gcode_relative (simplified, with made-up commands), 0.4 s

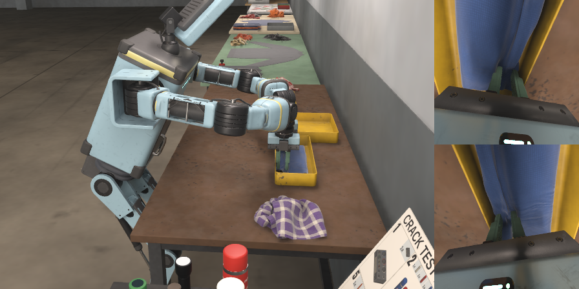R 533 -124 20, 0 -1 -100, 100 1 0, 19. L 533 35 19, 1 0 -100, -100 -1 -1, 20. Base. Camera 493 -1640 701, -12 92 -37, 99 12 -1

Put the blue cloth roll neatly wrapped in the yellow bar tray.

T1 G91 G1 X0.1 Y-0.2 Z7.3 A0.5 B0.0 C-0.1 S20.0
T2 G91 G1 X0.3 Y-0.4 Z7.6
